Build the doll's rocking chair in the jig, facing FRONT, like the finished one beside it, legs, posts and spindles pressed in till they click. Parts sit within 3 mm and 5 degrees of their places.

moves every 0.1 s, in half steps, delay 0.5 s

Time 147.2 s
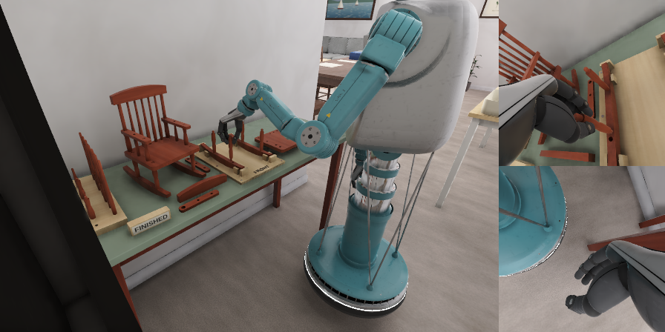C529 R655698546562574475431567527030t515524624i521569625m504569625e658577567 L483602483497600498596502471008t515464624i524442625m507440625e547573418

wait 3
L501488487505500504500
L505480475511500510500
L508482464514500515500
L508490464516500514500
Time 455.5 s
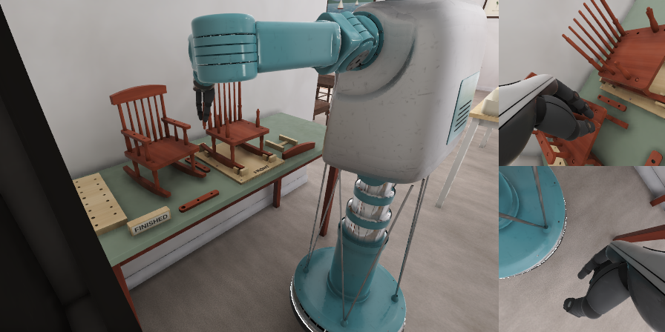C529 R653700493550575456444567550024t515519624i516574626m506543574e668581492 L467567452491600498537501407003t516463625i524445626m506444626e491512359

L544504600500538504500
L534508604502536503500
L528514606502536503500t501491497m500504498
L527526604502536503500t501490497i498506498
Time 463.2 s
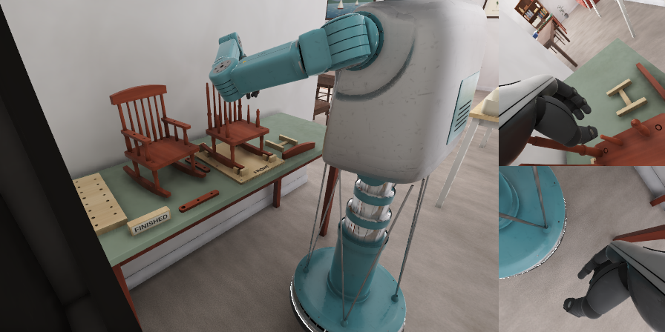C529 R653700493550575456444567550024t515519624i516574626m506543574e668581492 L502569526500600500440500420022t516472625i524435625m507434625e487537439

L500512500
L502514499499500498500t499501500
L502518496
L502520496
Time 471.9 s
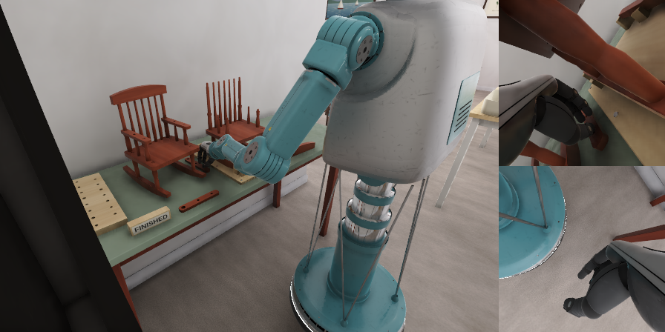C529 R653700493550575456444567550024t515519624i516574626m506543574e668581492 L454628486459588522544541420010t515464623i524440625m506440625e510574391

L535506458
L534506457t501509502
L534506457t502509502e522492457
L534506457t502509502
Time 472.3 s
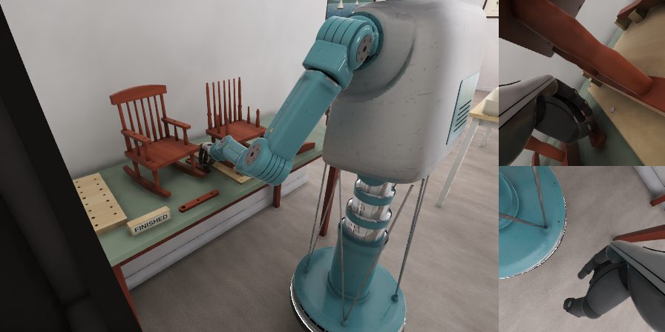C529 R653700493550575456444567550024t515519624i516574626m506543574e668581492 L456628483459588522544541420008t515463623i524440625m506440625e511574388

L532506458t502510502
L535506458t502510502
L535508458t502511502
L534508457
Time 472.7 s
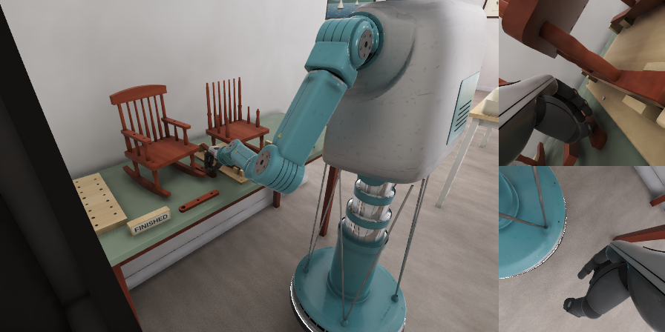C529 R653700493550575456444567550024t515519624i516574626m506543574e668581492 L463628474458588522543541420009t514464624i524440625m506440625e517574379

L534508457t502511502
L533508459
L523508473t502511502
Lt502512503
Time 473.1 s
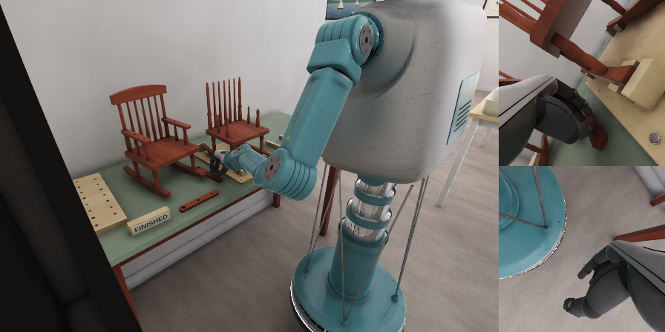C529 R653700493550575456444567550024t515519624i516574626m506543574e668581492 L470627466458588522543541420010t515465624i524440625m506440625e522572370

L502504496
L502496496
L502486496
L502472499t502509501
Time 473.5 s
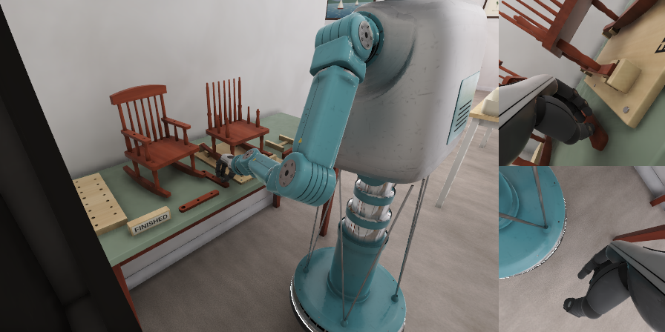C529 R653700493550575456444567550024t515519624i516574626m506543574e668581492 L476627458458588522543541420010t515465624i524440625m506440625e529570363

L500458500t501501500
L500450500t499493498
L500466500t498491498
L500486500
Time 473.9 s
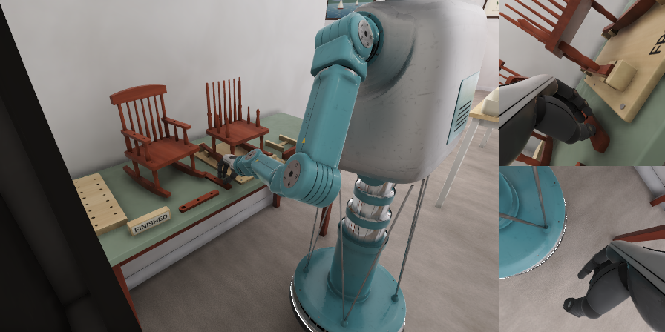C529 R653700493550575456444567550024t515519624i516574626m506543574e668581492 L477627456458588522543541420014t515469625i524440625m506440625e530570361

Lt499496499
hold
hold
L498500501498512497500t500505500i500495500m500494500
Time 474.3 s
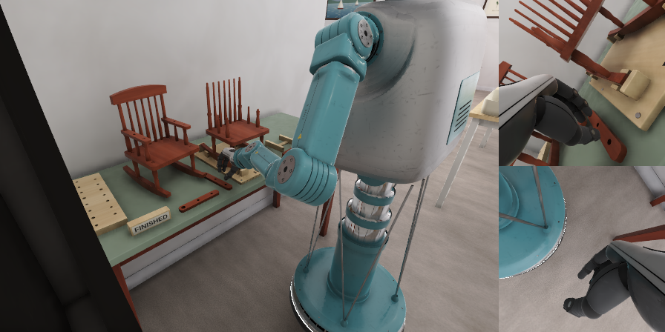C529 R653700493550575456444567550024t515519624i516574626m506543574e668581492 L478619456458588522544540420019t517474626i524440625m506440625e526566358

L496498500496524493500t500511500i500489500m500489500
L493498500493532490500t500512500i500489500m500488500
L493498500492534488500i500492500
L494496502491536489500m500497500
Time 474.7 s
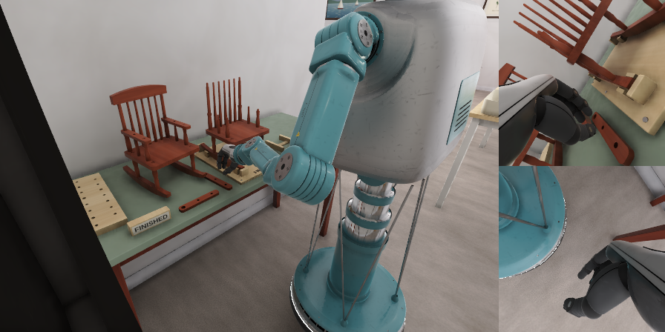C529 R653700493550575456444567550024t515519624i516574626m506543574e668581492 L478617456458588522544540420012t515467624i524440625m506440625e525565358

L494496502491536489500
L493496500492532491500
L493496500491528494500
L496498500491524494500
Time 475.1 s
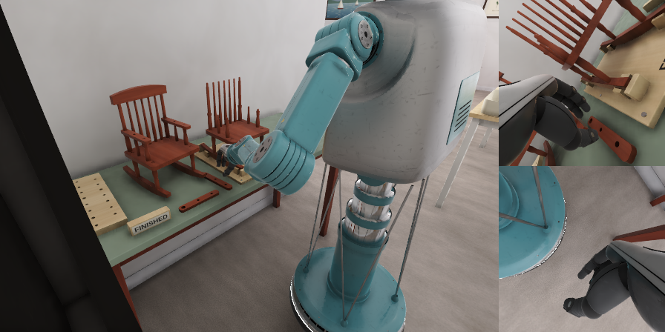C529 R653700493550575456444567550024t515519624i516574626m506543574e668581492 L477617456467591525531535412033t515477624i524429625m506429625e515557356

L497498499494520494500
L497498499495514496500
L500500500496512498500
L500500500496512498500
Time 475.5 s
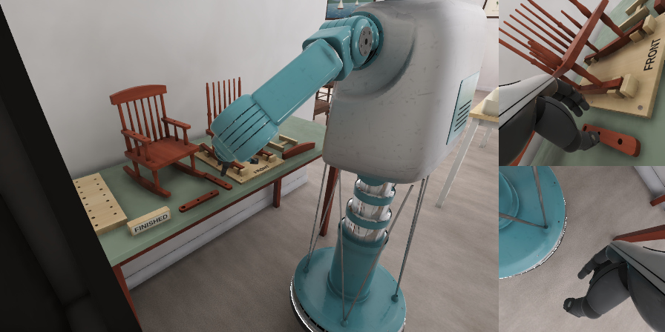C529 R653700493550575456444567550024t515519624i516574626m506543574e668581492 L477617457479594526510528405037t515479624i524427625m506427625e498542360

L501500502495512496500
L498500501495512496500
L498500501496514498500
L498498501494516499500
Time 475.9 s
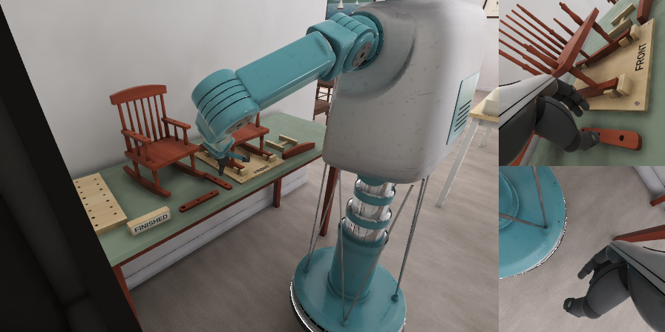C529 R653700493550575456444567550024t515519624i516574626m506543574e668581492 L476616457485596524498524403037t515479624i524427625m506427625e490533365

L497498499493518497500
L496500500493518497500
L496500500491522497500e478468550
L497498502486530497500e480472554
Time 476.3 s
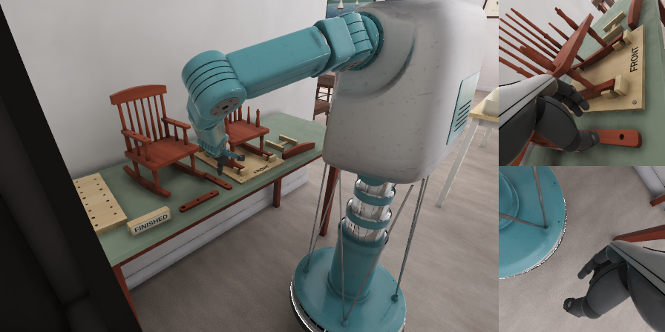C529 R653700493550575456444567550024t515519624i516574626m506543574e668581492 L476616457489597522490521403037t515479624i524427625m506427625e485526371

L495496503484536498500
L494498502483536496500
L496500500483536496500
L497500502484536498500e493498540
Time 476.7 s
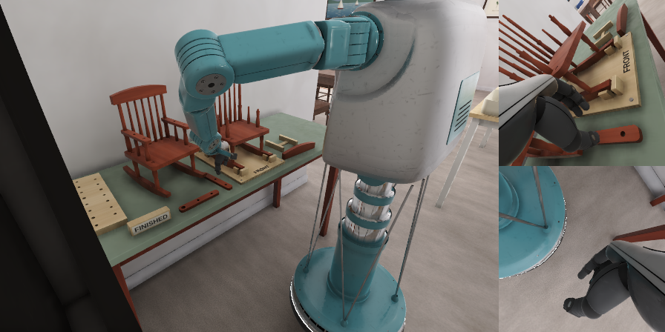C529 R653700493550575456444567550024t515519624i516574626m506543574e668581492 L475616457493598520478518404037t515479624i524427625m506427625e480519379

L498498504487532501500e495502532
L498498504488528500500
L497498502491518501500e497502521
hold
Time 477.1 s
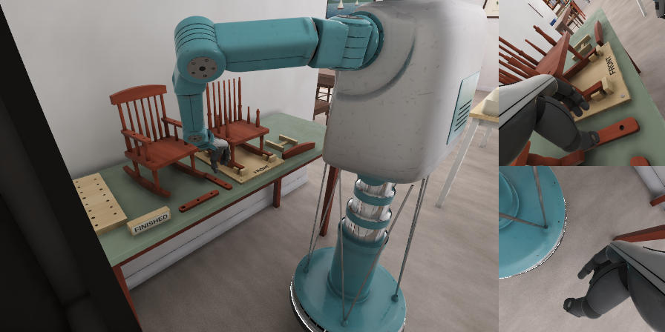C529 R653700493550575456444567550024t515519624i516574626m506543574e668581492 L474615457499600510454508411037t515479624i524427625m506427625e476514390

hold
hold
hold
hold
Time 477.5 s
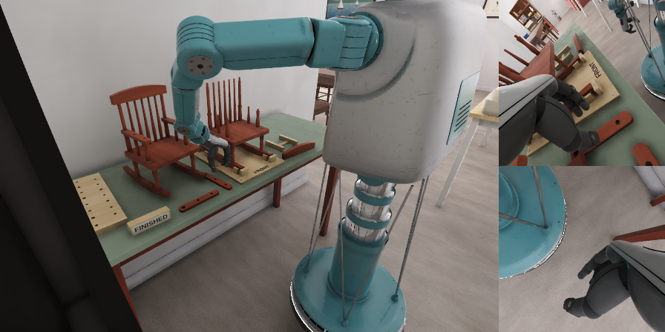C529 R653700493550575456444567550024t515519624i516574626m506543574e668581492 L474615457500600501436501424037t515479624i524427625m506427625e475514397

hold
L503500501
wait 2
L500522500
L502542499502502499500e502542503
L501552497e504552500
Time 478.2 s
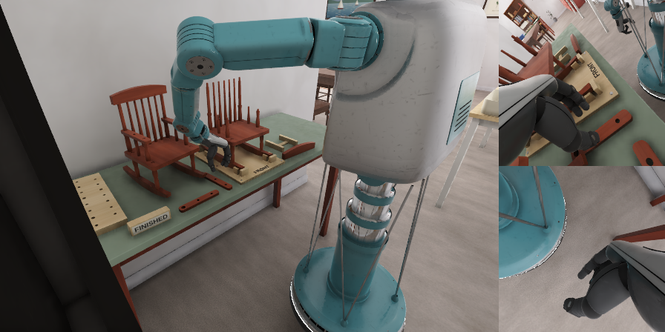C529 R653700493550575456444567550024t515519624i516574626m506543574e668581492 L474615457500600500435500424037t515479624i524427625m506427625e475514398

L500552496e506550501
L502550499e508548505
L500546500e509544503
L499528498
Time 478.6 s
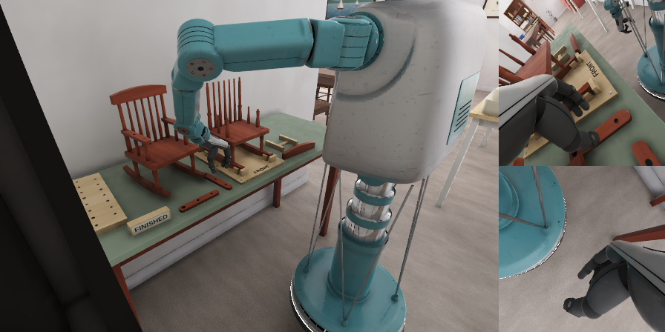C529 R653700493550575456444567550024t515519624i516574626m506543574e668581492 L474618457500600500435500424037t515479624i524427625m506427625e475515399

L500510500
Lt500496500i500503500m500503500
Lt500495500i500505500m500505500
Lm500505500
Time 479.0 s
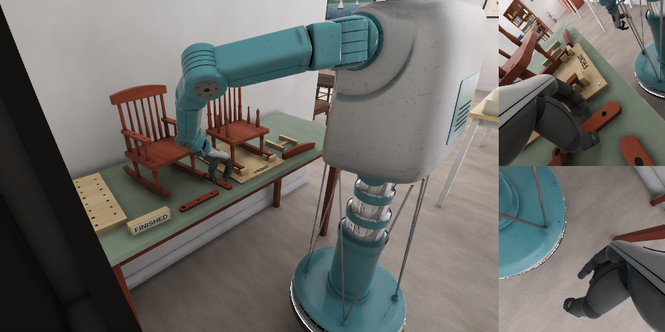C529 R653700493550575456444567550024t515519624i516574626m506543574e668581492 L474628457500600500434500425037t515479624i524427625m506427625e476526399

L502502499t500495500i500505500m500505500
Lt500495500i500505500m500505500
Li500505500m500505500
Lt500494500i500505500m500505500
Lt500494500i500505500m500505500
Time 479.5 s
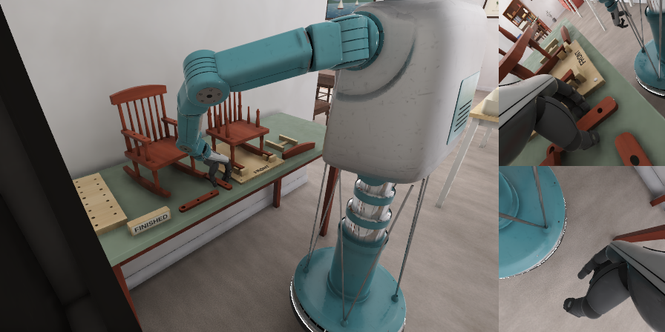C529 R653700493550575456444567550024t515519624i516574626m506543574e668581492 L474631457500600500434500425034t515478624i524429625m506430625e477529400

Lt500498500i500505500m500501500
Lt500496499i499501500m500501499
Lt501488497i499503499m500504498
Lt502480494i498507497m499508496
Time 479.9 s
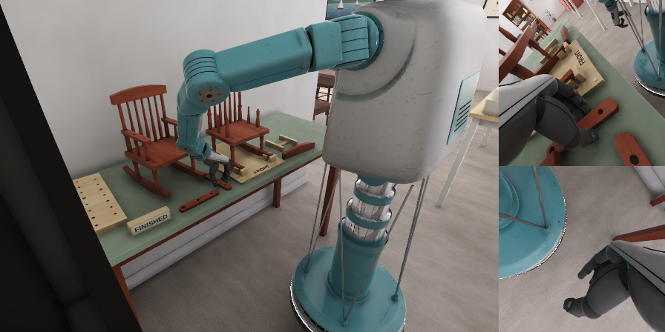C529 R653700493550575456444567550024t515519624i516574626m506543574e668581492 L474631456500600500434500425025t515475625i524436625m506436625e477529400

Lt502475492i498510496m499511495
Lt502477493
Lm500510496
hold
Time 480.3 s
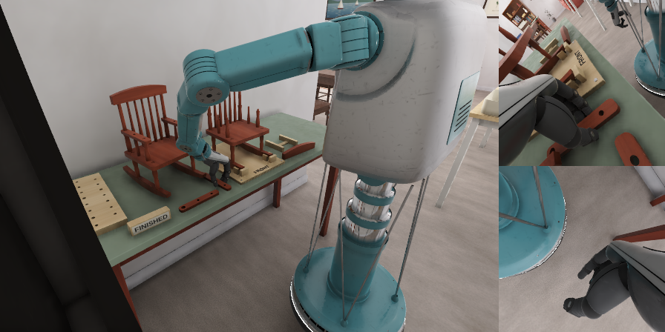C529 R653700493550575456444567550024t515519624i516574626m506543574e668581492 L474631456500600500434500425022t515475625i524439626m506438625e477529400

hold
L500480500
L502458499e496476476
L502442499500502500500e499470465
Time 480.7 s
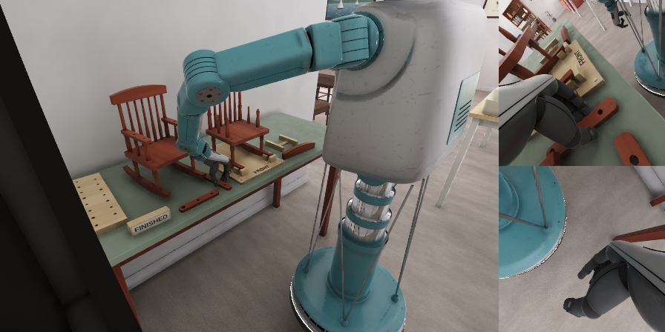C529 R653700493550575456444567550024t515519624i516574626m506543574e668581492 L474631456500600500434500425019t515473624i523439625m506439625e477529400

L507436496500504500500e501470461
L515422490500504500500e506464446
L527410483502504499500e509458437
L543410470501506497500e520464420
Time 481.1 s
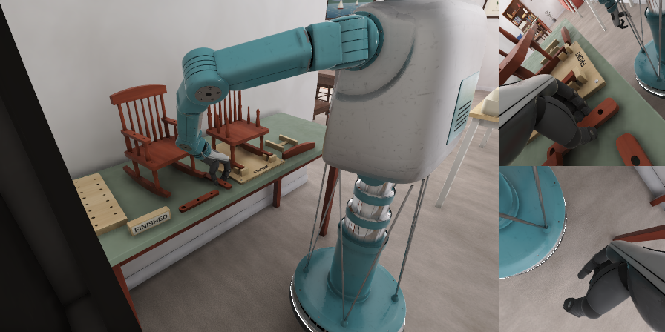C529 R653700493550575456444567550024t515519624i516574626m506543574e668581492 L474628457500600500434500425019t515472624i523439625m507439625e476528399

L558416460499506498500e528474415
L565422453
L565426453499504498500
L547416465
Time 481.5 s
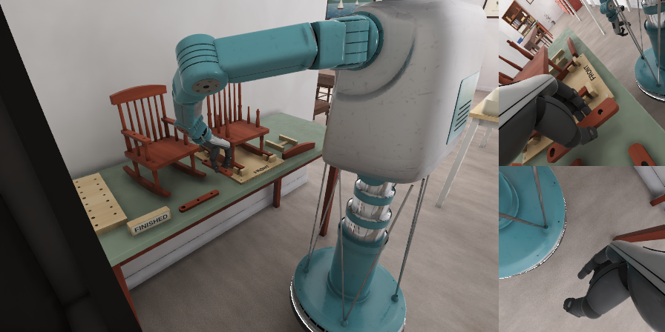C529 R653700493550575456444567550024t515519624i516574626m506543574e668581492 L476613455499600501432500426019t515472624i523439625m507439625e477521390

L522404483499504498500
L498400508
L482402531499504498500
L477406553
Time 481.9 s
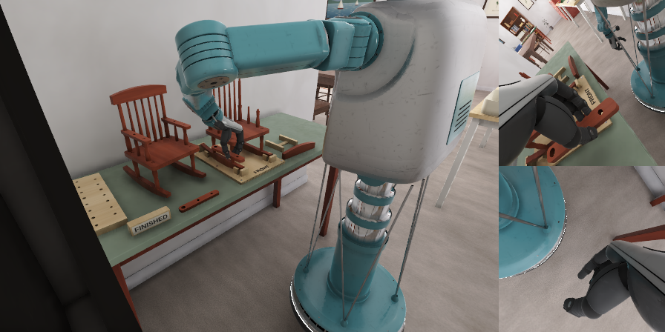C529 R653700493550575456444567550024t515519624i516574626m506543574e668581492 L488595446499600501430500429018t515472624i523439625m507439625e482515372

L479410566
L482418576
L481426581502500499500e465458575
L477436589
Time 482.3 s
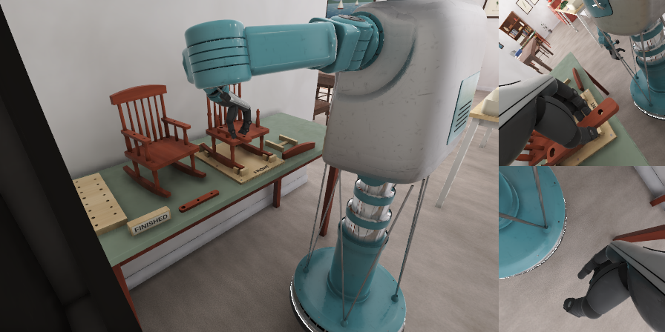C529 R653700493550575456444567550024t515519624i516574626m506543574e668581492 L492575445499600501428500430018t515472624i523439625m507439625e488513362

L472444592
L467460596500502500500t501478493
L462474596
L464488585
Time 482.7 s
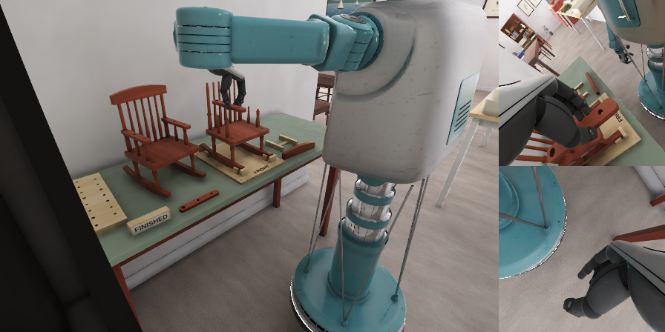C529 R653700493550575456444567550024t515519624i516574626m506543574e668581492 L487557459500600500428500431018t515472624i523439625m507439625e482507373

L469494566
L481500536
hold
hold
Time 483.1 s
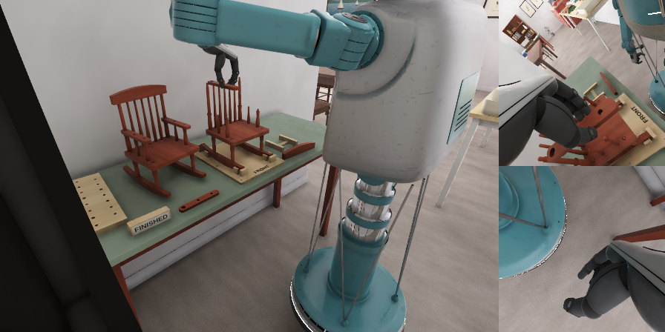C529 R653700493550575456444567550024t515519624i516574626m506543574e668581492 L481547478501600500427500432018t515472624i523439625m507439625e477500392

hold
hold
L499510498504500502500
L497520499506498501500
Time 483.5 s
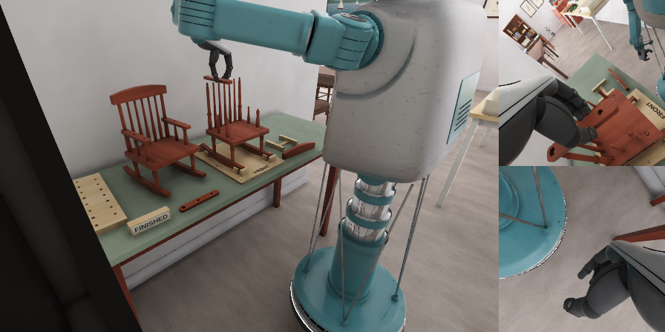C529 R653700493550575456444567550024t515519624i516574626m506543574e668581492 L476546490501600500427501432018t515472624i523439625m507439625e476498408

L497524499
L500522500501498502500
L501520502
L498518501e499498503
